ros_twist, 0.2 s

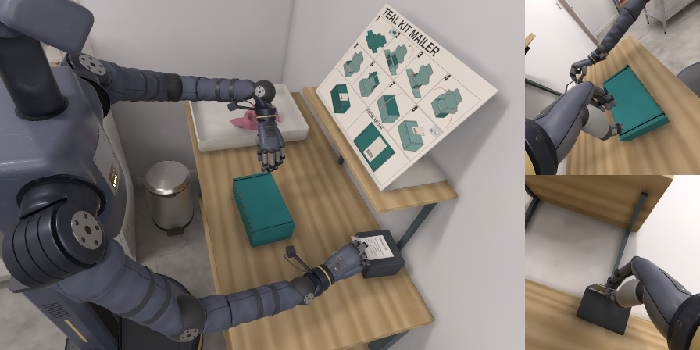R 731 -155 92, 79 39 -47, 53 -5 85, 0, tips 15 41 123, 23 51 125, 7 53 125, -9 40 60, -21 39 54. L 527 163 165, -3 -2 -100, -5 100 -2, 34, tips 15 -22 124, 21 -71 126, 4 -71 126, -12 -72 121, -27 -74 109. Base. Camera 258 -550 920, 24 64 -73, 96 -27 9

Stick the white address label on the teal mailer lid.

right_twist: {linear: {x: -0.050, y: 0.012, z: 0.177}, angular: {x: 0.00, y: 0.00, z: 0.00}}
right_gripper: {position: 0.000}
right_thumb: {thumb_x: 0.002, thumb_y: -0.007, thumb_z: 0.003}
right_index: {index_x: 0.000, index_y: 0.000, index_z: 0.000}
right_middle: {middle_x: 0.000, middle_y: 0.000, middle_z: 0.000}
right_ring: {ring_x: 0.000, ring_y: 0.000, ring_z: 0.000}
right_little: {little_x: -0.001, little_y: 0.005, little_z: -0.007}
left_twist: {linear: {x: 0.000, y: 0.000, z: 0.000}, angular: {x: 0.00, y: 0.00, z: 0.00}}
left_gripper: {position: 0.034}
left_thumb: {thumb_x: 0.000, thumb_y: 0.000, thumb_z: 0.000}
left_index: {index_x: 0.000, index_y: 0.000, index_z: 0.000}
left_middle: {middle_x: 0.000, middle_y: 0.000, middle_z: 0.000}
left_ring: {ring_x: 0.000, ring_y: 0.000, ring_z: 0.000}
left_little: {little_x: 0.000, little_y: 0.000, little_z: 0.000}
cmd_vel: {linear: {x: 0.000, y: 0.000}, angular: {z: 0.00}}
